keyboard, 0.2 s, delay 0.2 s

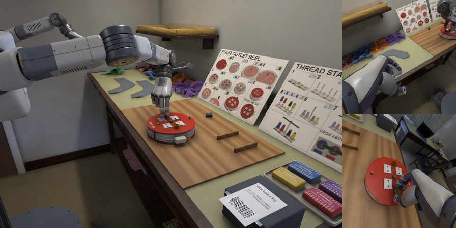R -20 353 850, 1 100 0, -14 0 -99, 17, tips 15 30 124, 24 62 125, 6 63 125, -10 43 56, -22 42 51. L -480 195 1263, 10 93 -36, -95 -2 -32, 27, tips 15 -14 124, 21 -77 125, 6 -34 76, -9 -32 67, -20 -34 61. Base. Camera 1225, 0 39 92, 100 0 0

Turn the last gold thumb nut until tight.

R> a1 r1 s1 q21 z7 thumb 0 -1 0 index 0 1 0 middle 0 1 0 ring 0 -4 4 little 0 -3 3 L> x1
